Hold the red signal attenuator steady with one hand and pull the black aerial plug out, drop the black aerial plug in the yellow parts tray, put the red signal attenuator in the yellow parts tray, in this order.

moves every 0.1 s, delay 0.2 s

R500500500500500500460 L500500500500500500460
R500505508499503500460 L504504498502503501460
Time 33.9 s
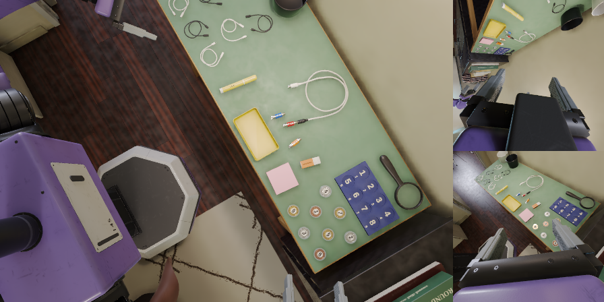C586 R542672193510567574599503485094e477674109 L462675338586548483535468588094e340683336

R499512521498507501460e500494499 L510510494505507502460
R498522537496512502471 L517518490509512503476
R498530551495516502500 L523525486513517503500
R497536560495520502500 L527529484515520503500
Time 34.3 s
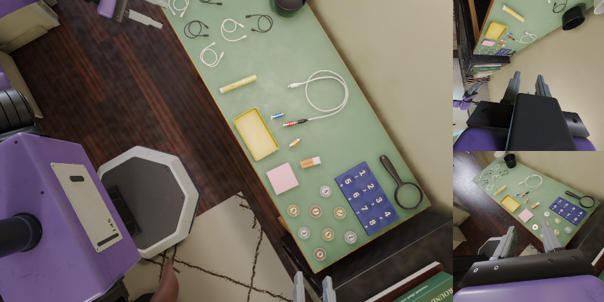C586 R542675197513568572598503479029e477673109 L464677337584551480541465585030e341680338

R497538565496521501500 L529531482516522503500
R497539566496522501500 L530531482515523503500
R497540566497523501500 L530532482515523503500
R497540566497523500500 L530532482514524502500
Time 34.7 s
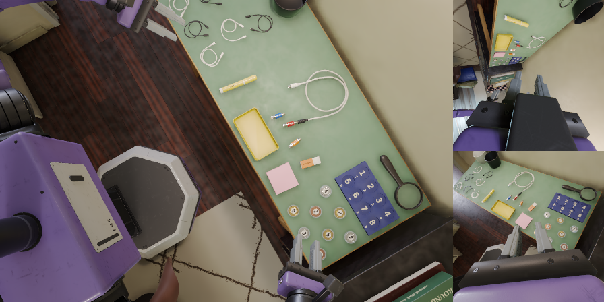C586 R542686216526573563591503459030e483663112 L473686332577557471559455567030e348669344

R497540566498523500500 L530532482513524501500
R497540566499522499500 L530531482513525500500
R497541566500522499500 L530531482512525500500
R497542566500522498500 L531531482512526499500
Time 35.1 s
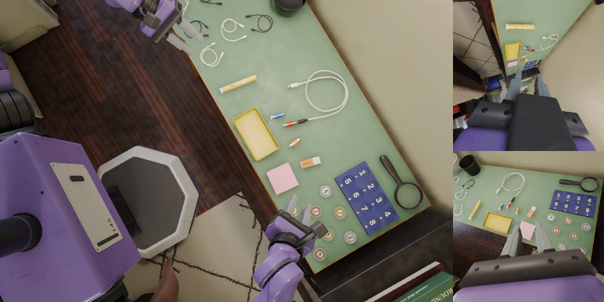C586 R542700238542576551576502435030e496644128 L483697326565564460575447539030e362653349

R497542566500522498500 L531531481511526499500
R498542565501522497500 L531531480510526498500
R499543565502523497500 L530531480509526497500
R501544564502523496500 L530531480508527497500
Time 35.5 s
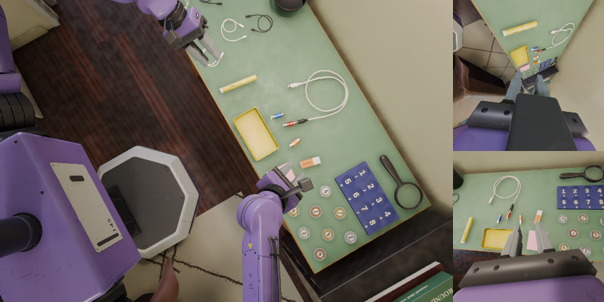C586 R542713258553575539559500419030e507636156 L493707320554569452582444511030e380647350

R502545563502523496500 L530530480508527496500
R504547560502522495500 L530530480507527496500
R506550557503522495500 L530530480506527495500
R508546546503519495500 L526526483504524496500
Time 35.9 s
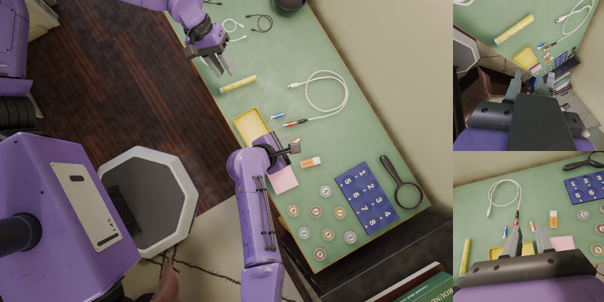C586 R543725274563573527540499409030e510643187 L501715315543572445580442486030e398649349

R509538533503515496500 L520520487503518497500
R507525519502510497500 L513513492502512498500
R504513508
hold
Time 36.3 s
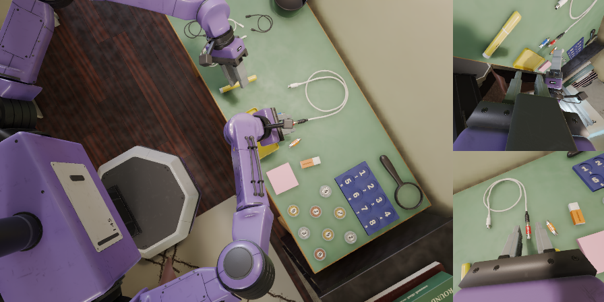C586 R545739287570570516523500403030e506656206 L508722311532573439572440466030e411654345

hold
hold
R502502500
R506511500 L500500499
R510521501
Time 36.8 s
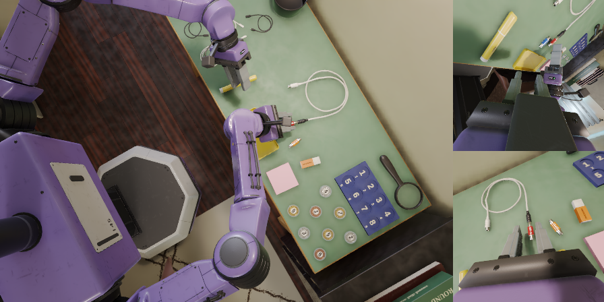C586 R546740287571569515521500402030e505657207 L508723310531573439571440464030e412655345

R510525501
R507522500 L500500500
R503514500
hold
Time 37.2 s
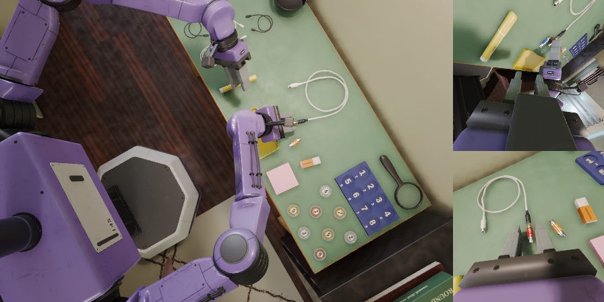C586 R548745287571569515521500402030e505663209 L508723310531573439571440464030e412655345

hold
hold
hold
R500501500500500500470
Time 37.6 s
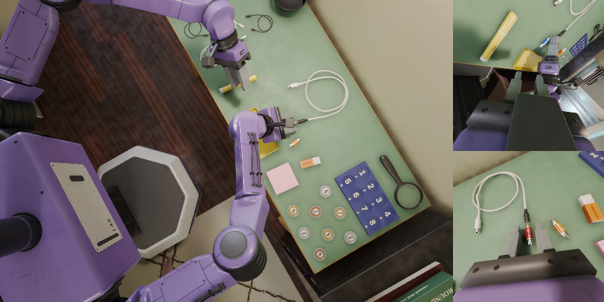C586 R549748287571569516521500402030e504664209 L508723310531573439571440464030e412655345

hold
hold
hold
R500495500500497500500 L503501496500501499500
R498483500500493500500 L507503488501502498500
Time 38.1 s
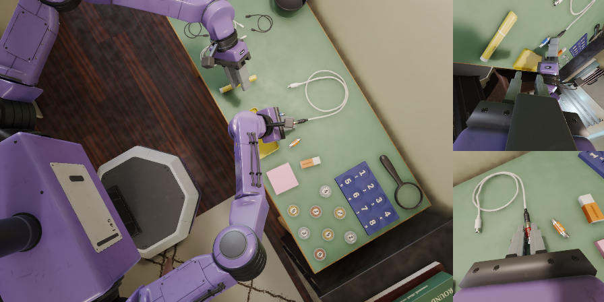C586 R549748287571569516521500402013e504664209 L508723310531573439571440464030e412655345

R490472497500487500500 L512505477502505496500
R478464492500482500500 L516507466503507494500
R463467485500478500500 L519510459504508493500
R452477479500477500500 L521512457504509492500e526505485
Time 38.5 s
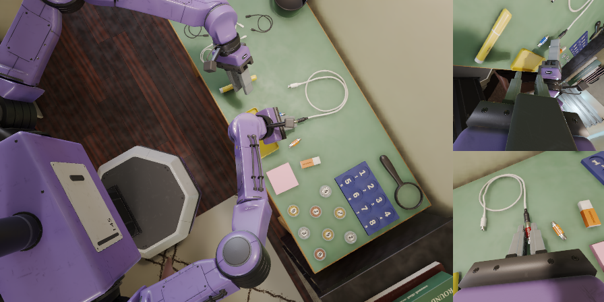C586 R545740286569568525534500406013e507658204 L512724304531573439567438459030e415656343

R444489475500476500500 L522514456504509492500
R441498473500476501500 L522516457504509492500
R444501475500477501500 L520517461504508493500
R454502478500481501500 L516517469503507494500
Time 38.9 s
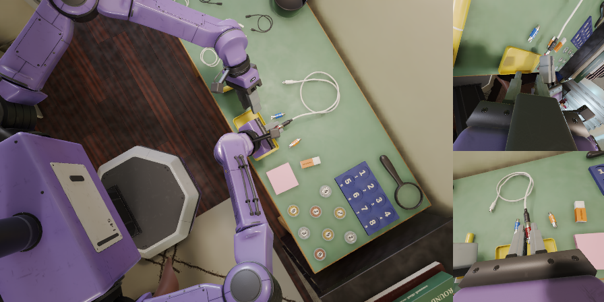C586 R529736279560568541557500418013e510649192 L519729290531573439557435450030e424658338

R467502484500486500500 L510513479502505495500
L505508489
hold
R497501499
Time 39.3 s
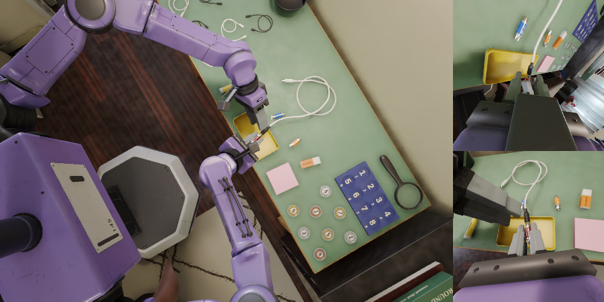C586 R519736274553568550568500427013e511647185 L522733284531573439551433446030e429662335

hold
hold
hold
L503508494
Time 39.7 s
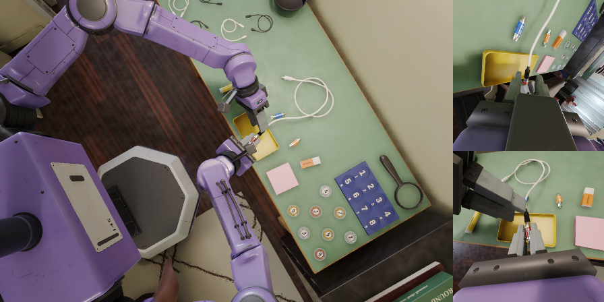C586 R518737274553569550569500427013e512647185 L522733284531573439551433446030e429662335

L506515488
L508519484
L508516486
L505510491
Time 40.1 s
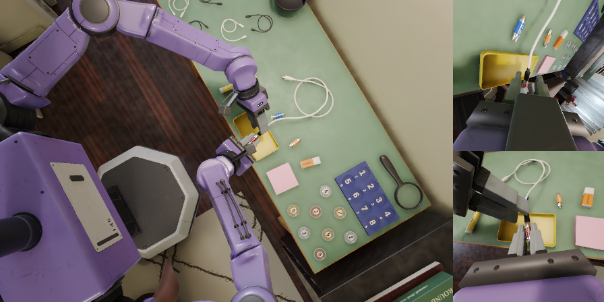C586 R518737274553569550569500427013e511647185 L523736281531573439551433446030e431664333

L502505496
hold
hold
hold
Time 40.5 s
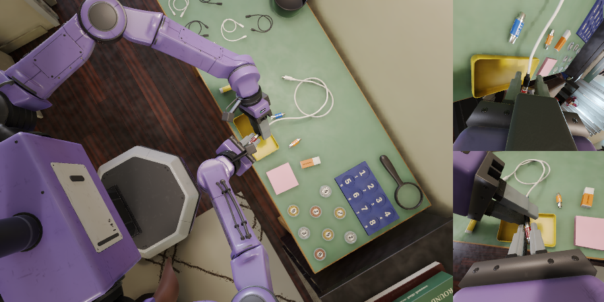C586 R518737274553569550569500427013e511647185 L525739279531573439551433446030e433666331

hold
L500500500500500500470
hold
hold
hold
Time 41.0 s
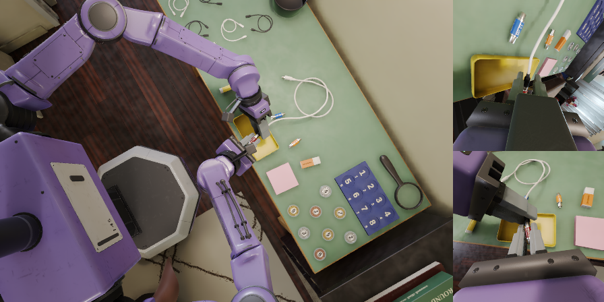C586 R518736274553568550568500427013e511647185 L524739279531573439551433446012e433666331

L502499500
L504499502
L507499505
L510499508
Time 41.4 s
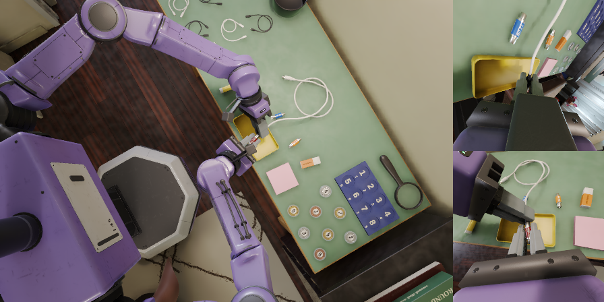C586 R519736274554568550568500427013e511647185 L525739279531573439551433446012e433666331

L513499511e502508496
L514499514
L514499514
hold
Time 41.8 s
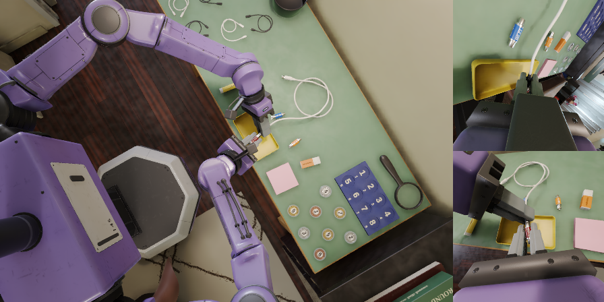C586 R518737274553568550569500427013e511647185 L528739282531573439551433446012e434668330

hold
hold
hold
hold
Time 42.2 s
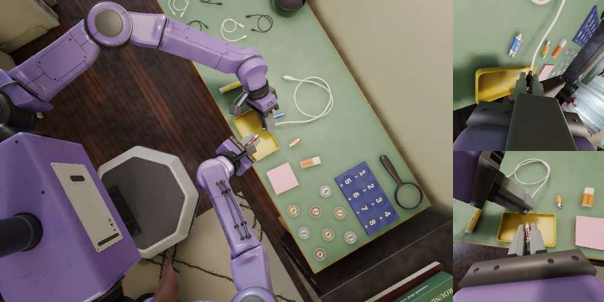C586 R518737274553568550569500427013e511647184 L529739283531573439551433446012e435669329

hold
R501500495500498500500 L495501499506504494500
R502500490500496500500 L489502498512509487500
R503499485500494500500 L483504496519515481500
R503499483500493500500 L479505495522519478500
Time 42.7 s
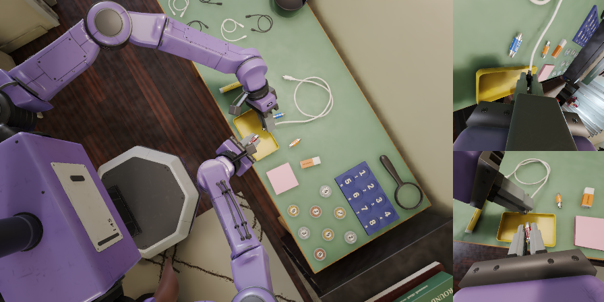C586 R519737273552569551570500428013e512647183 L528739283533574441546433441012e434668330

R503499485500494500500 L478507494525521477500
R503500488500495500500 L478509495526522478500
R502500493 L479511494527522479500
L481513495526522481500e503468494
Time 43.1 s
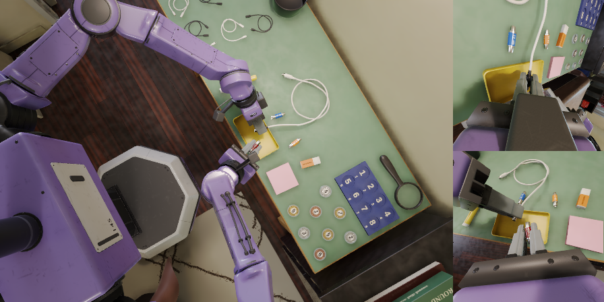C586 R520736268549568554575500433013e512647176 L521741281541579455512446417012e429662334

L485512496523519484500
L489511497518515489500
L494507499511509493500
hold
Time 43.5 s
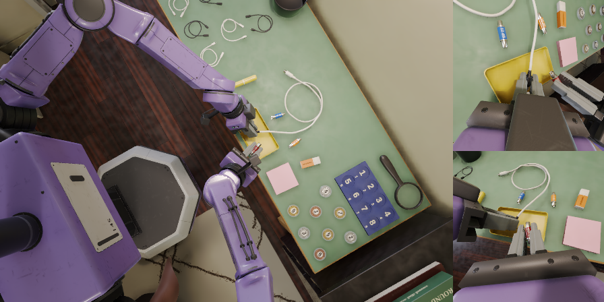C586 R520736268548568555575500434013e512647175 L517745280547581464489465407012e431653332

hold
hold
hold
L500500500500500500515
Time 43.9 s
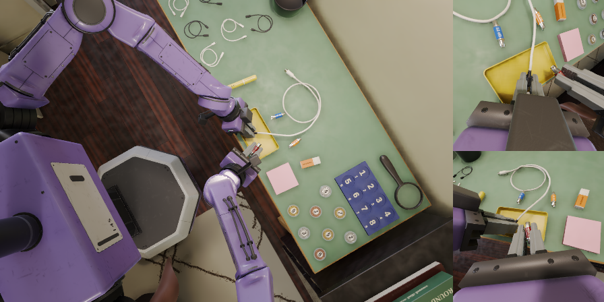C586 R520736268548569555575500434013e512647175 L516746280548581466484470406012e431651331

L500500500500500500511
hold
hold
L499498501
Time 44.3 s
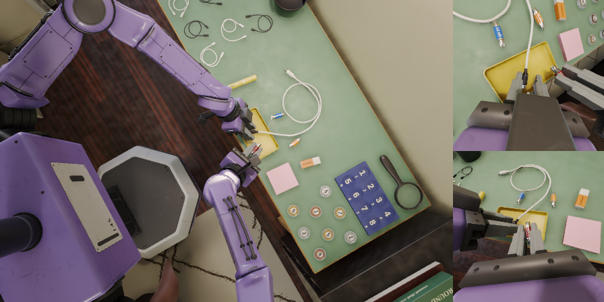C586 R520736268548568555575500434013e512647175 L516746280548581466484470406023e431651331

R503500503500503500500 L493490506
R506501507500506500500 L486479512499499501500
R510506511499511501500 L477468521495493505500
R512512513499515500500 L471462528489486509500
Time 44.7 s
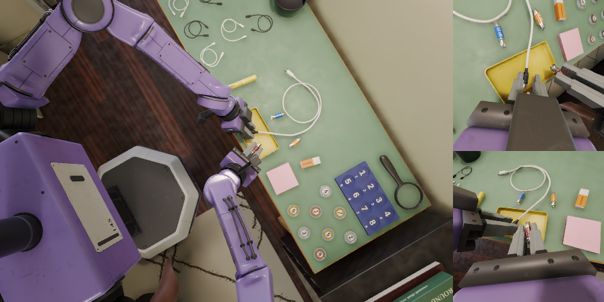C586 R520737268549569554574500433013e512647176 L515744281548581466484470406023e429649332

R510520512500517500500 L467460534485481513500
R508525508500518500500 L465460536483479515500
R504523504501515500500 L466463535482478516500e448494524
R502518501501512499500 L470467531482479515500e453495519
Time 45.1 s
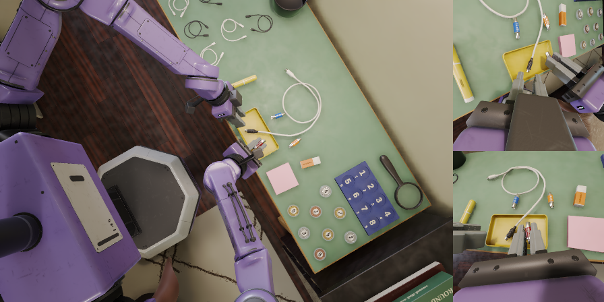C586 R524743272558569543560500420013e512651185 L504730292544582463507456410023e415645341

R501511499 L479477522486484511500
L488487512
hold
hold
